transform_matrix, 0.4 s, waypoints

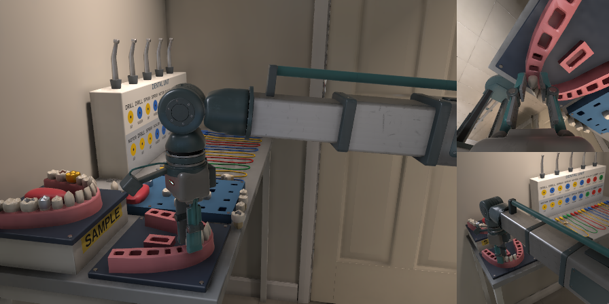R 720 125 907, 0 0 -100, 68 -73 0, 24. Base. Camera 538 674 1241, 19 -94 -30, -98 -20 -1
matrix: 0.735 0.678 -0.002 0.720 0.678 -0.735 -0.005 0.125 -0.005 0.002 -1.000 0.907; gripper: 0.024
base: 0.000 0.000 0.000

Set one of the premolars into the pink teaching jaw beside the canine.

matrix: 0.729 0.685 -0.002 0.719 0.685 -0.729 -0.005 0.122 -0.004 0.002 -1.000 0.936
